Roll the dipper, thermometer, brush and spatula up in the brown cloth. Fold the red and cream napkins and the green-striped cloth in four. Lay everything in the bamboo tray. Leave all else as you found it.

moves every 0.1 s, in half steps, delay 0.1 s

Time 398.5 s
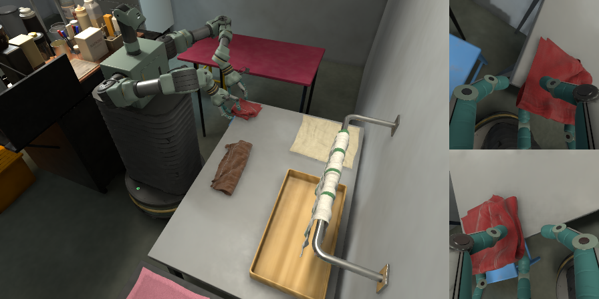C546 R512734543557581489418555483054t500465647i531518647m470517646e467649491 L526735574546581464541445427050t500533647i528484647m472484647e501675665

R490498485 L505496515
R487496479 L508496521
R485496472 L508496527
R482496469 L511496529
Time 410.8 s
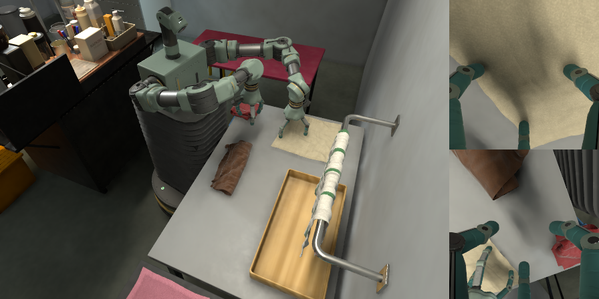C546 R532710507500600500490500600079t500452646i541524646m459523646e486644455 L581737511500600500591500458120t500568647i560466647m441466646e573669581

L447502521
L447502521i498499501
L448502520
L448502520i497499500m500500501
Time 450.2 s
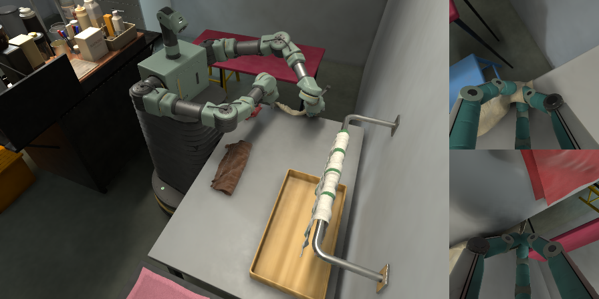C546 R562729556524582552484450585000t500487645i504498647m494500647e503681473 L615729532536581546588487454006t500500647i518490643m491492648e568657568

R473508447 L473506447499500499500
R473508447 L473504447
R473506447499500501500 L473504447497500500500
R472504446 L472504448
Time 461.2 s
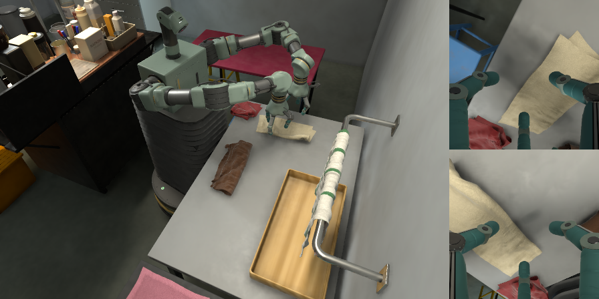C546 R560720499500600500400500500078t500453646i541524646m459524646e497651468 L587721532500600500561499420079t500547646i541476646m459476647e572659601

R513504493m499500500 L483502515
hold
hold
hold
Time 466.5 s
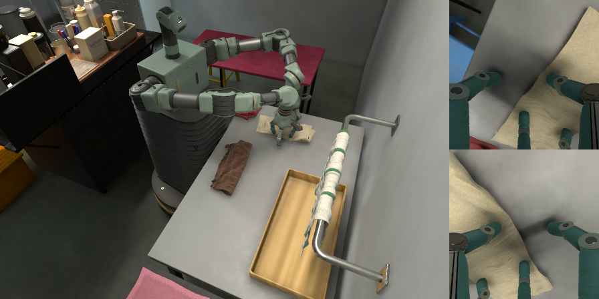C546 R568737499500600500401500486073t500456647i538522647m461523646e503665475 L581737531500600499562500421071t500542646i538478646m462478646e574669601

Rt500506500i495497500m504497500 L497504497t500495500i496502500m504503500
Rt500506500i495498500 L497504497t500495500i496502500
R497504503t500506500i495498500m504497501 L497504497t500495500i496502500m503503501
Rt500506500i495497500 L497504497t500495500i496502500m503502501
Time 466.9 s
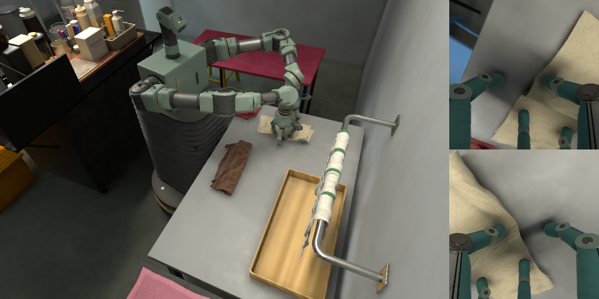C546 R569737499501600500401501486062t500462647i534520647m465520646e503665475 L580737530500600499562499421063t500537647i535480646m465479646e574669600

R497506503t500506500i495497500m504497501 L496504499t500495500i496502500m503503501
Rt500506500i495497500m504497500 L496506499t500495500i496502500m503503500
R499506501t500506500i495497500m504497500 L496504499t500495500i496502500m503503500
Rt500506500i495497500m504497500 L497504497t500495500i496502500m503503500
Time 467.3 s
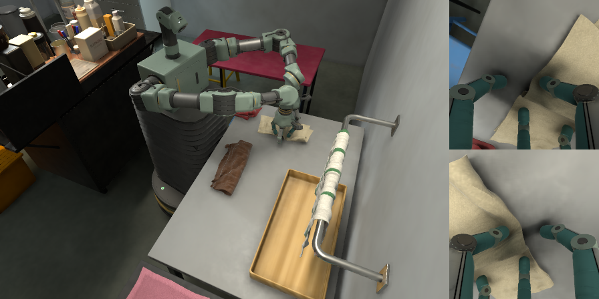C546 R569737500500600500401501485051t500468647i529517647m469518647e503665475 L580737530500600499562499421054t500533647i530482646m468481646e574669600

R496506502t500506499i495497500m504497500 Lt500495500i496503500m503502501
R496506502t500506499i495497500m504497500 L497506497t500495500i496503500m503502501
Rt500506500i495497500m504498501 Lt500495500m503502501
R496506502t500505500i495497500m504498500 L497506500t500495500i496502500m504503500
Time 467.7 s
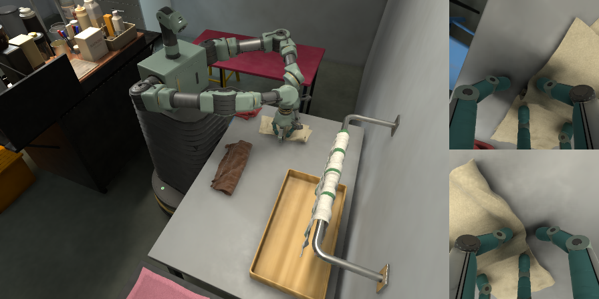C546 R569737501501600500401501485040t500474647i523513647m474515646e503665476 L580737529500600499562499421045t500528647i526485646m472483646e574669599

Rt500505500i495497500m504498500 L497504500t500495500i496502500
R499506501t500506500i495497500m504497500 Lt500495500i496502500m503503500
Ri495497500 L497506500t500494499i496502500m503503500
R496506502t500501500i495497500m503498501 L497506500i496502500m503502500
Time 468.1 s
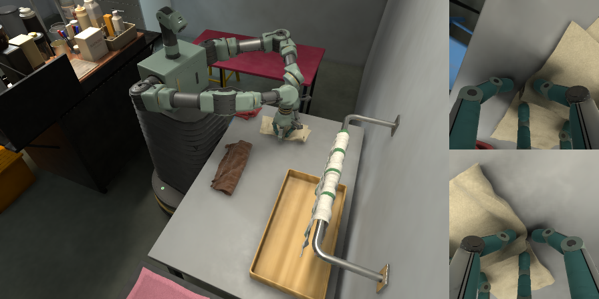C546 R569737501501600500401501485029t500479647i518510647m478513646e504665476 L580737529500600499562499421035t500524647i522487646m476485646e574669599

R496506502i495497500m503498501 L497504500t500500499i496502500m503502500
R496506502501500501500i495497500m504498501 L497504500t500501500i496502500m503502500
R497506500503500500500t500499500i495497500m504498500 L497504500499500501500i496502500
R497506500504500498500i495497500m504498500 Li496502500m503502501
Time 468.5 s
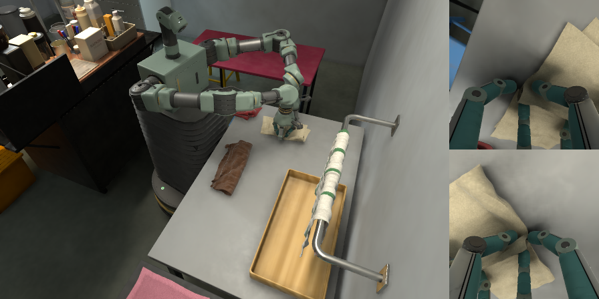C546 R569737501501600500401501486020t500480647i512507647m482511647e504665477 L580737529500600499562499421028t500521646i518490646m479488646e574669599

R496506502504500498500i495497500m504498500 L499506499496500502500i496503500
R497506503504500498500i495497500m504498500 L497506497496500502500m503501501
R497506503504500498500i495497500m504498500 Li496503500m504502500
R497506503504500498500i495497500m504498500 L497504500496500502500i496502500
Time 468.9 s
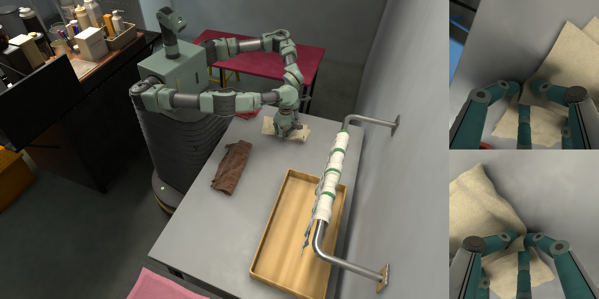C546 R569737502501600502401502486013t500480647i506504647m485508646e503666475 L579737528499600497562498421022t500522646i513492646m482490646e574669599

R499506501504500498500i495498500m504498500 L497504500i496502500m503502500
R497506503504500498500i496498500m504498500 L496504499496500502500i497502501m503501501
R497506503504500498500m505498500 L497504497496500502500i497502501m503501501
R497506503504500498500t500503499i497498498m504499498 L497506497496500502500t500501500i497502500m503501500
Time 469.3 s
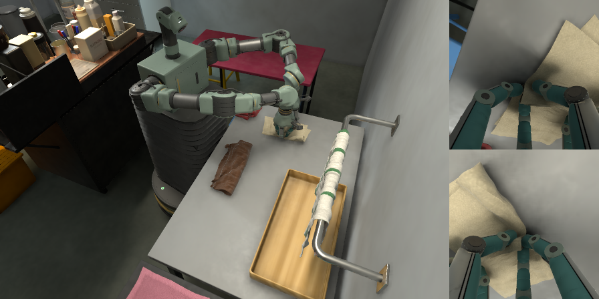C546 R569737502502600505401503486009t500480647i502501647m487506647e503666474 L579737528499600495562497421017t500522646i509495646m485492646e574670601

R499506504506500500500t500507498i492496495m508497496 L497506497496500502500i496502500m504502500
R499506504506500500500t500509497i489495493m511496494 L499504499496500502500i496502500m504502500
R499504504506500497500 L499504499496500502500
R497504503506500497500 L497504500496500502500i496502500m503502500
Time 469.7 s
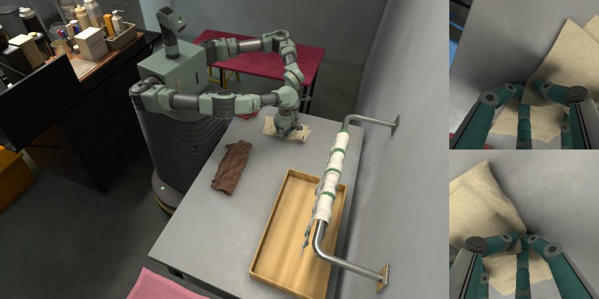C546 R570737502503600507401504486005t500484646i502500647m488504647e503667473 L579737527498600492562495421012t500523646i505497646m489494646e574671602

L496504499496500502500i496503500m504502500
R496506502504500498500 L496504499496500502500
R496506502504500498500 L497506500497500503500m505502500
L497506500t500498500i496501498m504501498
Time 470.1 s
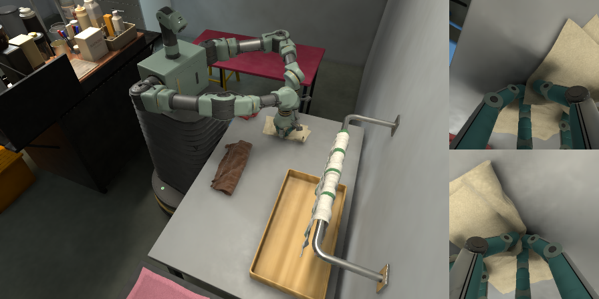C546 R570737502504599509401506486005t500484646i502500647m488504646e502667472 L579737527497599490562494422009t500523646i504499647m490496647e574671603

L497506500499500501500t500494499i491504495m508503496
Lt500492498i488505493m511504494
L497504500t500493497
Lt500495498m512504495
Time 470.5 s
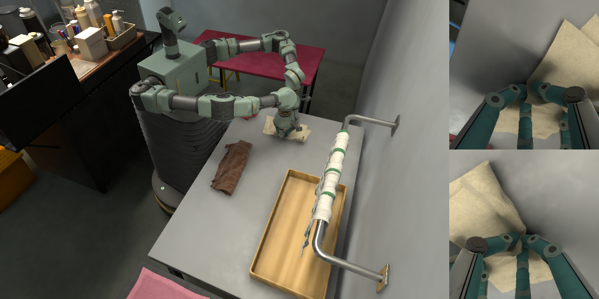C546 R570737502505599510401506486004t500484646i502500646m488504646e502667471 L579737527496599489562494422005t500519646i503501647m490497647e574672604

hold
Li488504494
Lm512504494
hold
L499506499
Lt500495498
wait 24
R497502503t500506497i488494493m513496494 L499500501t500494498i486504492m514505493
R497496503t500508496i485493490m515494492 L499494501t500492497i484506490m516506491
R497486503 L499486501t500492496i483506489m517506490
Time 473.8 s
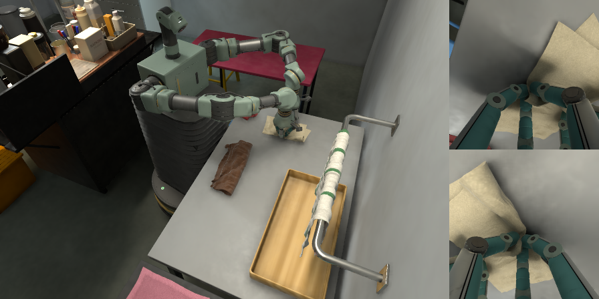C546 R570737502505599511401506486004t500484646i502499647m488504646e502667471 L579737527496599488562493422005t500518646i503502647m490498647e574672604

R496476502 L497474500t500491496
R493462502501502499500m515494492 L496462499500502500500
R492454500501504499500 L496452499
R492450500 L497448497500506500500
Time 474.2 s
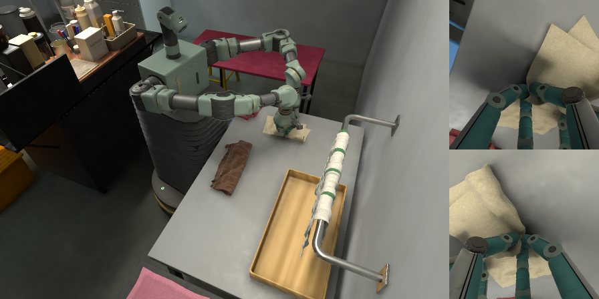C546 R570734503505599511401506486004t500484645i502499646m488504646e502665471 L579734527496599489561494421004t500517646i503502647m491498647e573670604

R492448500500506500500 L498448496500506500500
R492448500500506500500 L498450496500506500500
R489450500500506500500 L498450496499506499500
R489450497500504497500 L494450494498504496500
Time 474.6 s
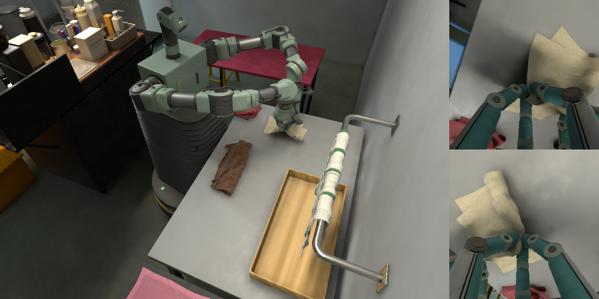C546 R569726503505599511401507490004t500484645i502499646m488504646e500660470 L579726527495599489559494420004t500517646i503502647m491498647e573666603

R486448495497502494500 L491448492497502492500
R484446491496502490500 L487446488497500489500
R481446485494500489500 L484444485495500487500
R480448481495500487500 L481448482494500489500
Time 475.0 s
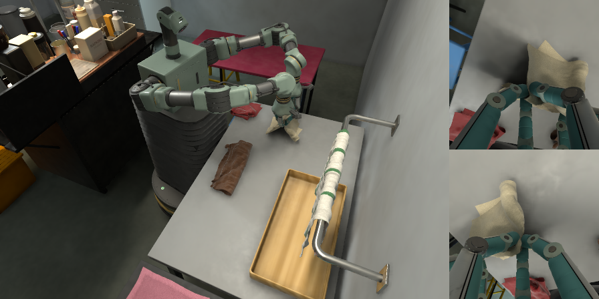C546 R567718502509599509401510491004t500484645i502499646m488504646e498655468 L579718525499599487558490419004t500517646i503502647m491498647e572662603

R480452478495500487500 L478452479494500489500
R478462477494500489500 L477462478494500489500
R477472475494500489500 L475472477495500487500
R474482475493500485500 L473482477494500486500
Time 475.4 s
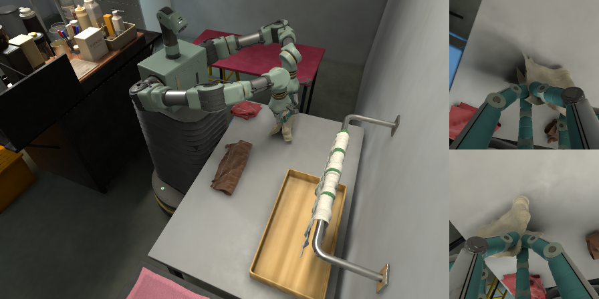C546 R565711498515599506402516491004t500484645i502499646m488504646e493649463 L576711522505599484557484419004t500517646i503502647m491498647e572658602

R470488474492500482500 L470490477492500482500
R464494477490500479500 L464494474490500479500
R460496476490500479500 L460496476488500478500
R457496476491500478500 L455496474488500478500
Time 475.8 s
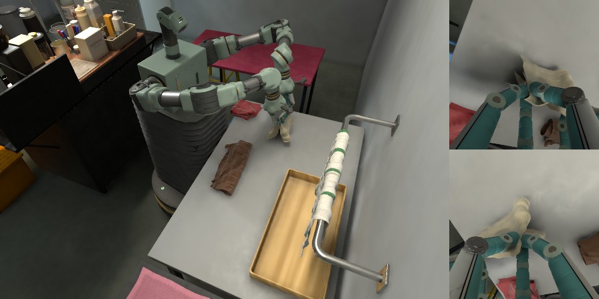C546 R561710494525597502404525490004t500484645i502499646m488504646e488646456 L572710518515597480555475420004t500517646i503502647m491498647e572656600

R454498473491500478500 L454496473490500479500
R455498474491500480500 L455498474491500480500
R458498477491500483500t500508496 L460498476492500482500
R466498484494500486500 L467498482494500486500
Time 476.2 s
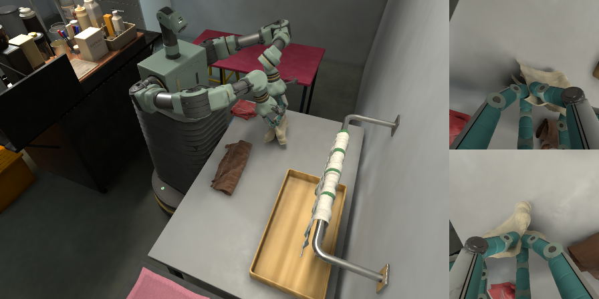C546 R554710490536593497407536488004t500484645i502499646m488504646e480643448 L565710514526593474551464422004t500517645i503502647m491498647e572655596

R473498488496500490500 L474498487496500490500
L484498493497500494500
L490498496
hold
